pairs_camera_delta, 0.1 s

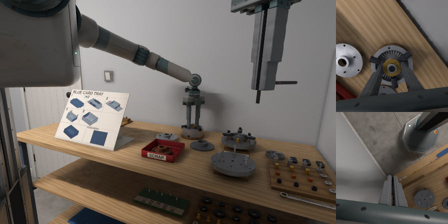R 155 -48 314, -1 98 21, -42 -20 89, 4. L 148 71 1147, -2 98 22, 84 -10 53, 51. Base. Camera 390, 1 -98 -21

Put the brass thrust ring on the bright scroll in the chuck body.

R: position x=+0 y=+0 z=+0 rotation rx=-0.1 ry=+0.0 rz=+0.0 grip=-4 | L: position x=+0 y=+1 z=+0 rotation rx=+0.0 ry=+0.0 rz=+0.1 grip=+15 | base forward=+0 left=+0 turn_left=+0.0
